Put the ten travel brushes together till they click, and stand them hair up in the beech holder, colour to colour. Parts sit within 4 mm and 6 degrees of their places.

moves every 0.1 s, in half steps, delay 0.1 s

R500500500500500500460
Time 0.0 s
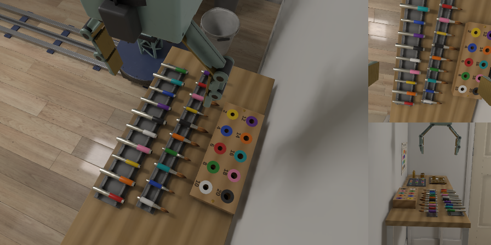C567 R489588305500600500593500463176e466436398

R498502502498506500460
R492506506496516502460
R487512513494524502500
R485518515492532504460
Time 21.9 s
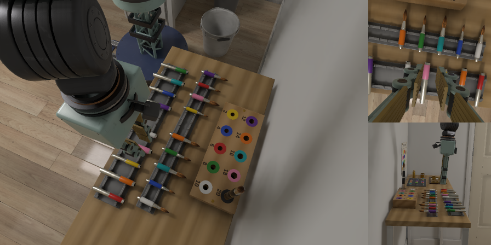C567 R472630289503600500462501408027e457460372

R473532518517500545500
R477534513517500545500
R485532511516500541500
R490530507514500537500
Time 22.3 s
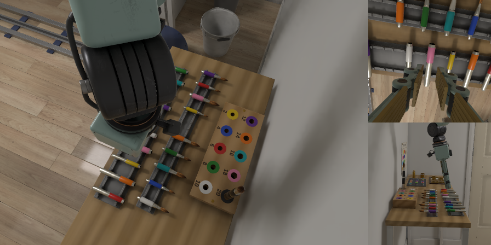C567 R466636293475596511462501408027e468470367

R496522502510498528500
R500512502
hold
hold
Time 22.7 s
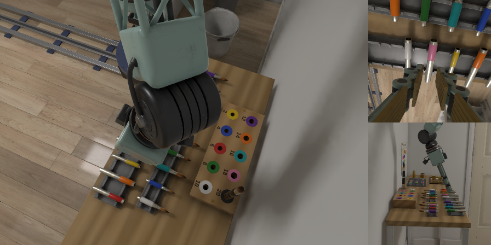C567 R466639294461591516462501407026e477481362

hold
hold
R500518500
R500534500
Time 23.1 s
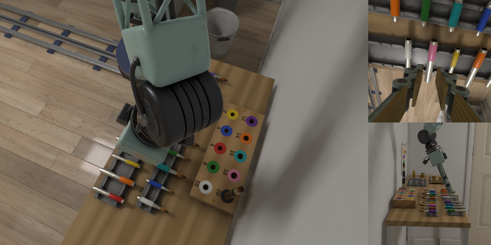C567 R466640294461591516462500407027e477481362

R500540500
R500530500
R500522500
R500514500
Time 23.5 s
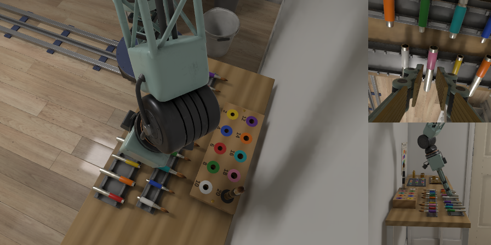C567 R466647294461590516462500407027e478486360

R500506500
hold
hold
R500498500500500500474
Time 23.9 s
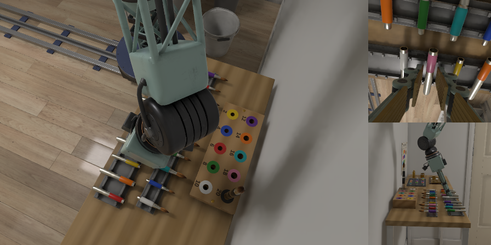C567 R466649294461591516462500407026e478487359

hold
hold
hold
hold
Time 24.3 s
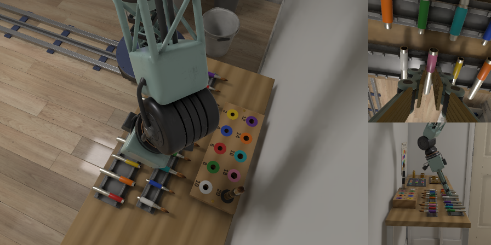C567 R466648294461591516462500407014e478487359

hold
R500498500
R502486500498500496500
R506472498495500490500
R516458495491500478500
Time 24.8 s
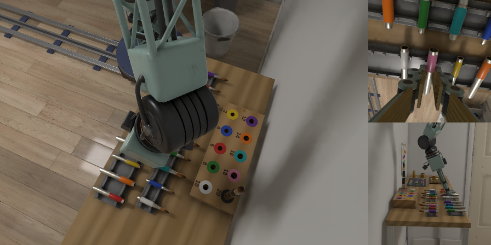C567 R466647294462591515462500407014e478486360

R526454495488502467500
R538450492486502459500
R545454487486500457500
R555460485486500459500
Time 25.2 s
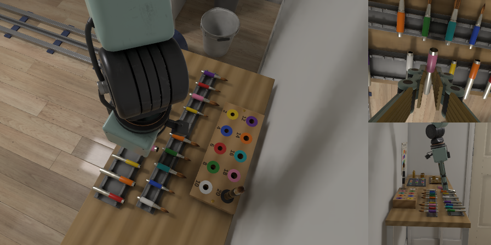C567 R472637292483598506462499407014e471472367

R563464482486500459500
R571468478486500459500
R575470476484500457500
R577476476486500459500
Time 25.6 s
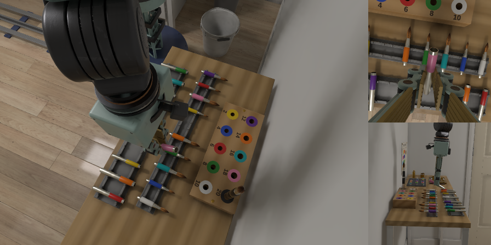C567 R486630288509599496462499407014e464462372

R573478476486500461500
R573484474486500463500
R571488476486500463500
R569488476486500463500
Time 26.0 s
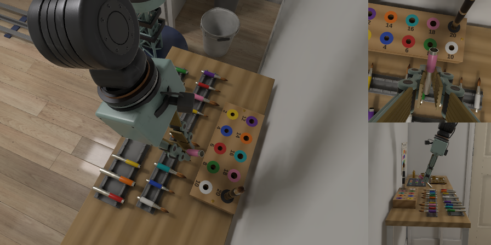C567 R502626283533593486462500407014e461459374

R567490476486500463500
R565492476486500463500
R563496476484500461500
R561498477484500461500
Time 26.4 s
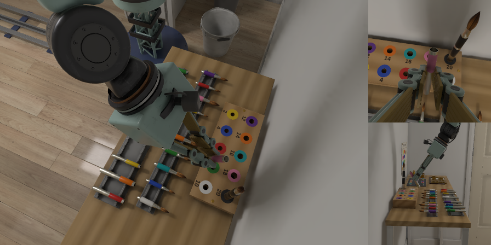C567 R515624279553582478462500408014e460462371

R555502477484500459500
R547504481484500457500
R533508484482500457500
R523512489482502457500
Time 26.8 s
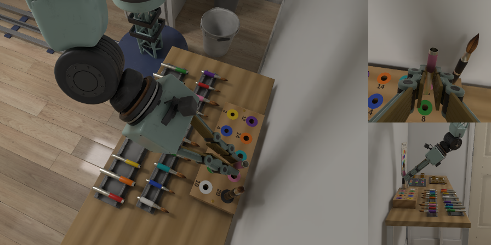C567 R526624275573562470462500408014e458471365

R514514493486502465500
R506516496491500474500
R502512498
R500506500498500496500
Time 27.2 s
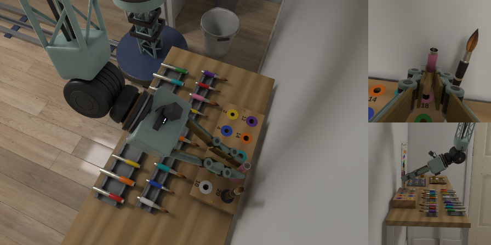C567 R529627273583543465461500408014e454484357

hold
hold
R500508500
R500514500
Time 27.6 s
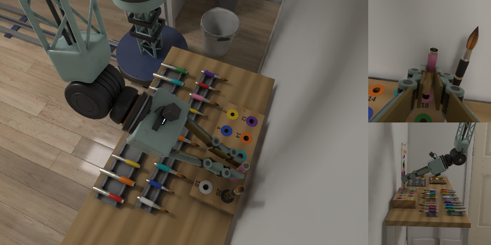C567 R529627273583543465461500408014e454486356

R500524500
R500530500
R500534500
R500536500
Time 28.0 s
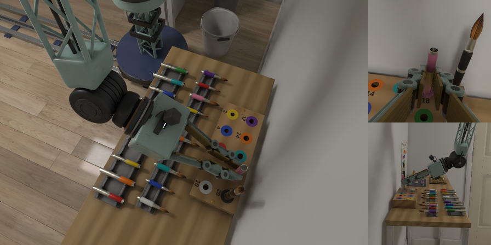C567 R529632273584543465461500408014e454489354

R500530500
R500526500
R500516500
R500510500
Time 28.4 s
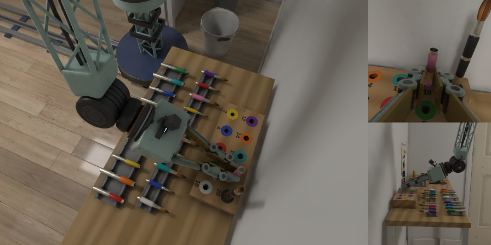C567 R529639274584542465461500408014e454495352

hold
hold
R500502500500500500512
hold
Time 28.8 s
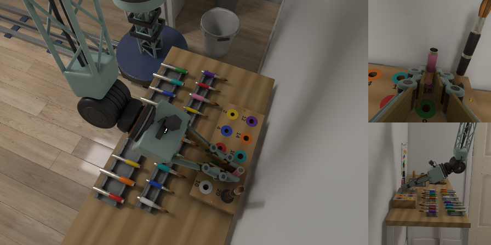C567 R529639273583542465461500408014e454496351

hold
hold
R498498500
R486496507502500506500
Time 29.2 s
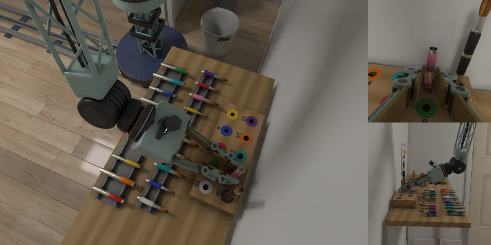C567 R529640274584542465461500408026e454496351

R471494516507500514500
R458488530511500523500
R448488543514500533500
R449484555516500539500
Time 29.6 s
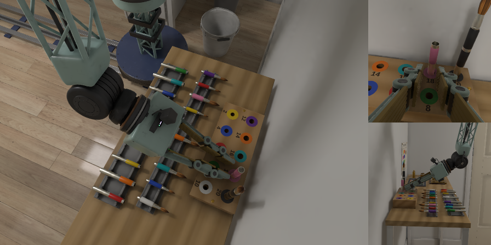C567 R522638278578553467461500408026e452489354

R452484567518500541494
R460488578518500541500
R467488588518500543500
R477490597520500543500
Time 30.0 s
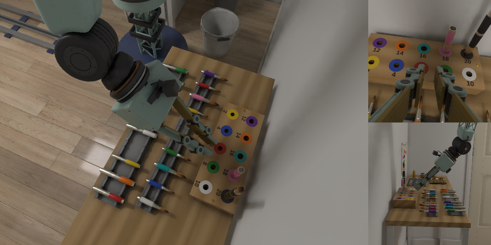C567 R513635293561574473460500408020e454469366

R483492599520500541500
R489496589518498537500
R494500576516498531500
R498502570514498529500
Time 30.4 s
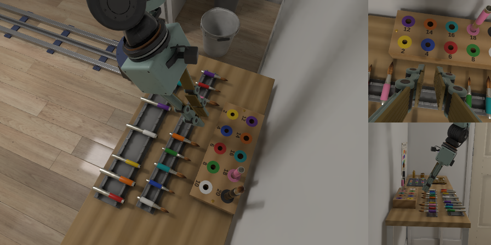C567 R509633311540590482460500409020e464454379

R501504562513500525500
R503506556511500523500
R503508548511500523500
R505508548511500523500
